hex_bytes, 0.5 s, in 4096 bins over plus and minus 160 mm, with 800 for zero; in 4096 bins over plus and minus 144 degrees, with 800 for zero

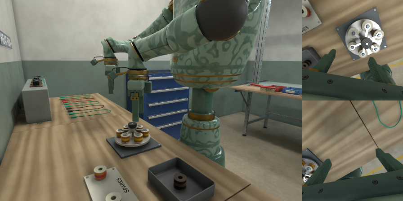R -199 149 875, -1 100 0, -16 0 99, 110. L -44 186 584, -1 100 0, 11 0 99, 80. Base. Camera 320, 0 23 97, 100 -1 0

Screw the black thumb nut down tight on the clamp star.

8008008008008008000004AE3CB6A98008005DF09F800800800
